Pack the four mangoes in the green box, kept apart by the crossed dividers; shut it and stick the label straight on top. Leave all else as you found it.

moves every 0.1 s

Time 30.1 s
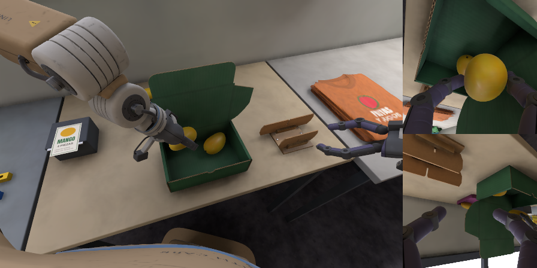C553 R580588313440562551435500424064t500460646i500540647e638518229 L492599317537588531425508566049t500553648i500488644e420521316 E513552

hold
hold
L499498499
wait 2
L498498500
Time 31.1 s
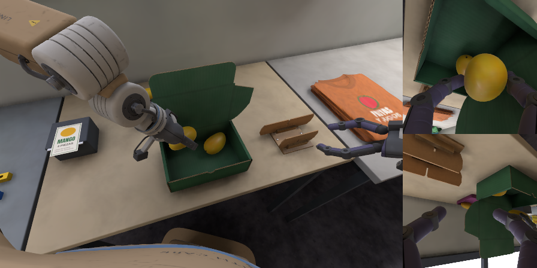C553 R580588313440562551435500424064t500460646i500540647e638518229 L492599317537588531425508566049t500553648i500488644e420521316 E513552

L496515507
L495522510
L495526511
L496527507
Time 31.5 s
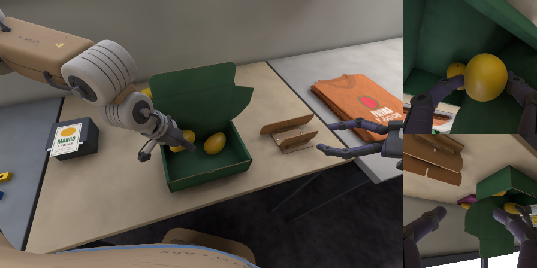C553 R580588313440562551435500424064t500460646i500540647e638518229 L490609322536588530425508566049t500553648i500488644e417530316 E513552

L497528503
L498527500
L499525499
L499519499
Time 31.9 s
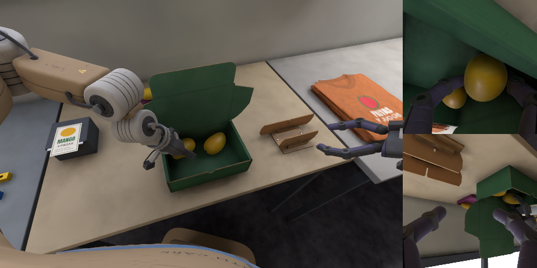C553 R580588313440562551435500424064t500460646i500540647e638518229 L490621322536588530425508566049t500553648i500488644e415541316 E513552

L498514499
L499506499
hold
hold
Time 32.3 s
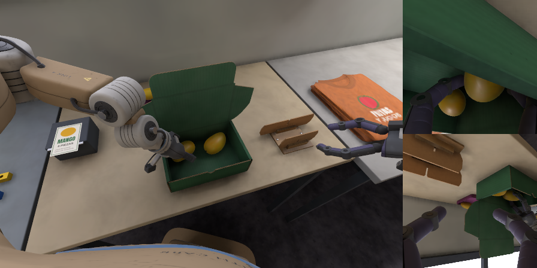C553 R580588313440562551435500424064t500460646i500540647e638518229 L490624322536588531425508566049t500553648i500488644e415544316 E513552

hold
Lt500499500i500494499
Lt500499500
Lt500499500i500494499
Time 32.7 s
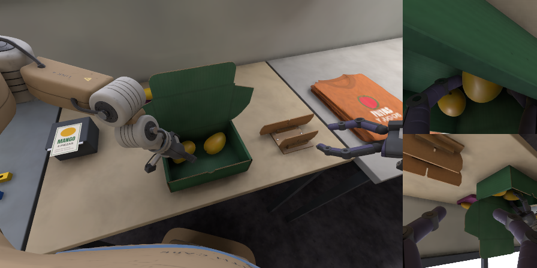C553 R580588313440562551435500424064t500460646i500540647e638518229 L490624322536588531425508566054t500553648i500483644e415544316 E513552

Li500494498
L499499499t500501500i500492500
Lt500501500i500495501
hold
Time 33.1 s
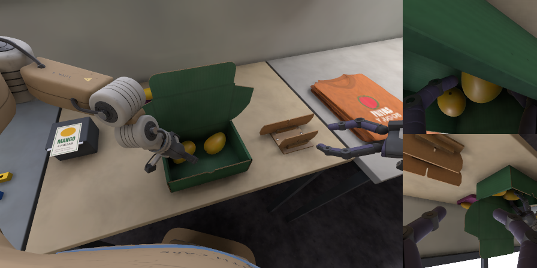C553 R580588313440562551435500424064t500460646i500540647e638518229 L490624322536588531425508566061t500554648i500476644e415545316 E513552

Lt500499500
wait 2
L499490498e502489501
L499480496
L498471494
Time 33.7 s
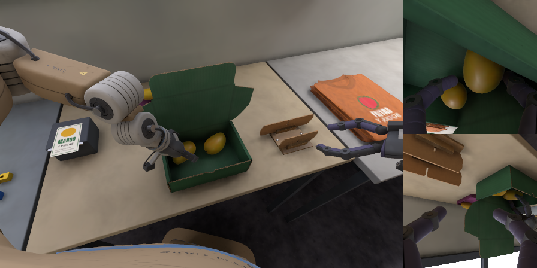C553 R580589313440562551435500424064t500460646i500540647e638518229 L490619321537588531425508566061t500553648i500476644e416541317 E513552

L497465494i500501501
L490459493498503500500i500501502
L481460490497506499500
L467473486494510498500
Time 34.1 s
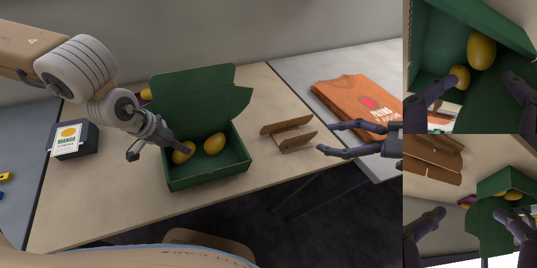C553 R580589313440562551435500424064t500460646i500540647e638518229 L484604318539588526429511570060t500553648i500477646e410529315 E513552

L456485482492515498500
L451493481491517497500i500500501
L450495481491517497500
L450496485492517497500
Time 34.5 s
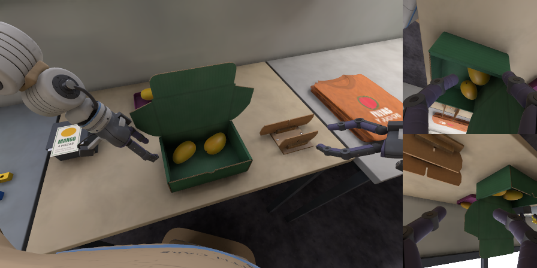C553 R580589313440562551435500424064t500460646i500540647e639518229 L467601311546589508445521581060t500553648i500477647e383532298 E513552

L448496492493517497500
L453497509497514498500
L459499524501510499500
L466501536505506501500
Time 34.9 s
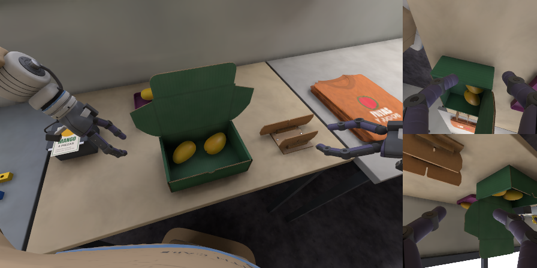C553 R580589313440562551435500424064t500460646i500540647e639518229 L445600316549587494464526590060t500553648i500477647e371535284 E513552

L472502543507503502500
L477503546508501502500e506496511
L480503548509501501500e509496513
L484503549510501501500e511497516
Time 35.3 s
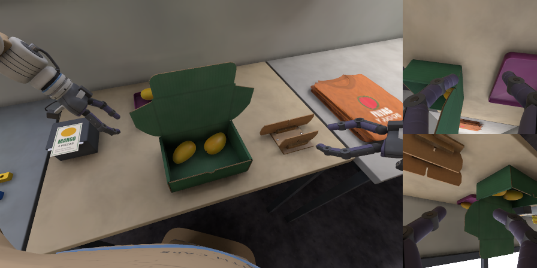C553 R580589313440562551435500424064t500460646i500540647e639518229 L436601336548588503467515593060t500553648i500477647e373534287 E513552

L489505550510501502500e515499521
L494506551510501502500e521498523
L499506551509501502500
L503505551509501502500
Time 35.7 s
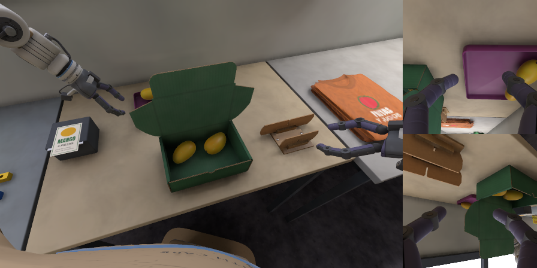C553 R580588313440562551435500424064t500460646i500540647e639518229 L434604357546588512469503595060t500553648i500477647e381533296 E513552

L506507551510501502500
L508508550510501501500
L509508550510501501500
L509507548509500501500
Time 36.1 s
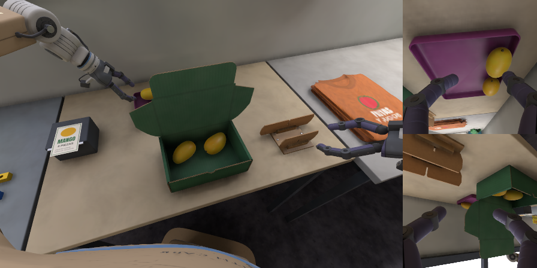C553 R580588313440562551435500424064t500460646i500540647e639518229 L437607379546586522471491595060t500553648i500477647e395534307 E513552

L509506544508500501500
L507505534507500502500
L504503523506500502500
L502501512
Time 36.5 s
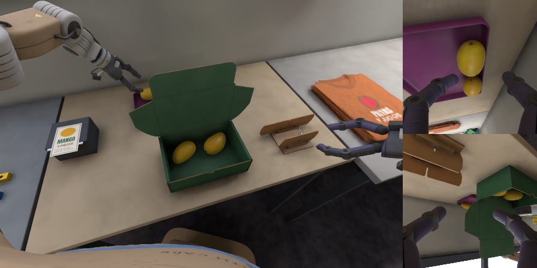C553 R580588313440562551435500424064t500460646i500540647e639518228 L440609392545585528472483594060t500553648i500477647e411537315 E513552

hold
L500499499
hold
Lt500489501i500491500
Li500486502
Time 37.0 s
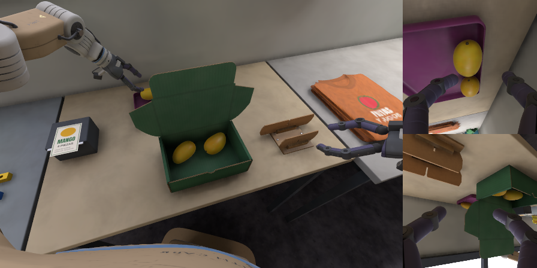C553 R580588313440562551435500424064t500460646i500540647e639518228 L440609393545585529471483594059t500551649i500475647e413538316 E513552

Lt500489500i500486502
Lt500489500i500486501
Lt500489499i500486500
Lt500489499i500486500
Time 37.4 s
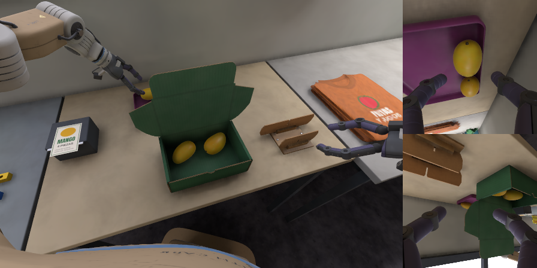C553 R580588313440562551435500424064t500460646i500540647e639518228 L440610393545585529471482594061t500535649i500458649e413538316 E513552

Lt500489498i500486499
Lt500489498i500486498
Lt500491498i500487498
Li500490499
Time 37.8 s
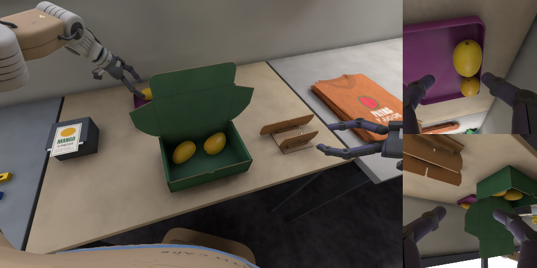C553 R580588313440562551435500424064t500460646i500540647e639518228 L440610393545585529471482594065t500522647i500441647e413538316 E513552

Li500493499
hold
hold
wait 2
L501498497
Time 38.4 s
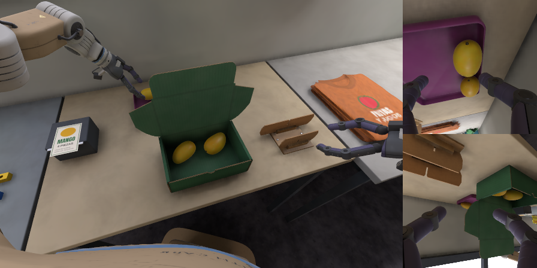C553 R580588313440562551435500424064t500460646i500540647e639518228 L440610393545585529471482594069t500520646i500435646e413538316 E513552

L501498496
hold
hold
L500499497
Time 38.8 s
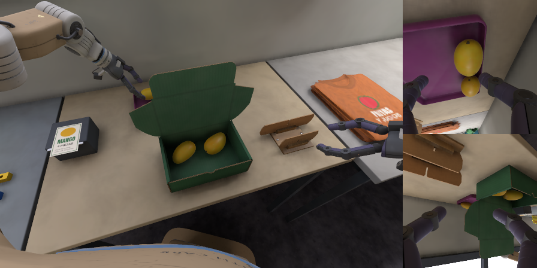C553 R580588313440562551435500424064t500460646i500540647e639518228 L440609393545585529471482594069t500520646i500435646e412538315 E513552

hold
L501502498
L504507500
L508513503
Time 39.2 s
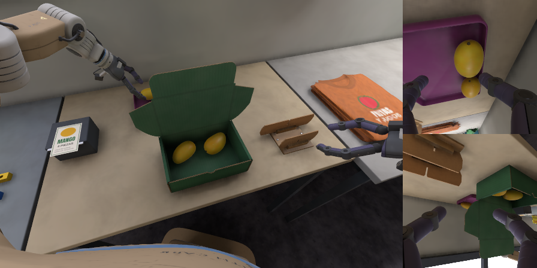C553 R580588313440562551435500424064t500460646i500540647e639518228 L441611393545585529471483594069t500520646i500435646e414539316 E513552

L510517505
L510518505
L509517504
L508514503
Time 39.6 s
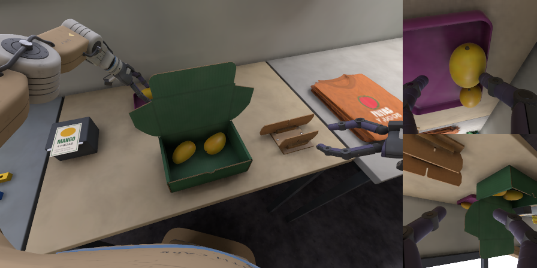C553 R580588313440562551435500424064t500460646i500540647e638518228 L445619396545585529471482594069t500520646i500435646e424547317 E513552

L508514502
L506510501t500499500
L503504498t500498500
hold
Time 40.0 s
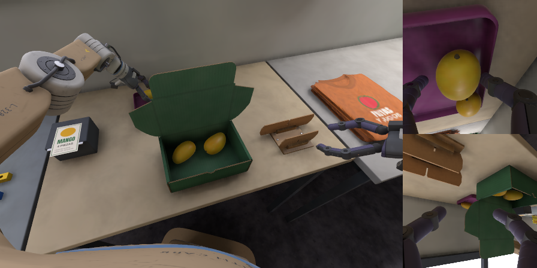C553 R580588313440562551435500424064t500460646i500540647e638518228 L447623398544585529472483594069t500520646i500435646e428553317 E513552

Lt500498500
hold
Lt500499500
hold
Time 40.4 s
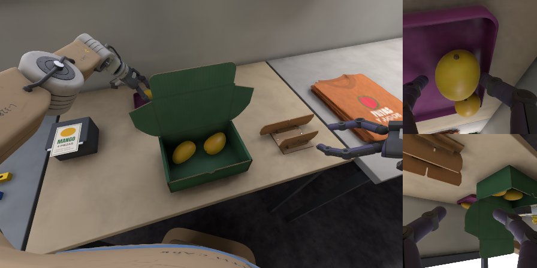C553 R580588313440562551435500424064t500460646i500540647e639518228 L447623398545585529471482594068t500519646i500435646e428553317 E513552

Lt500501499
L499499495
Lt500502499
L500498496
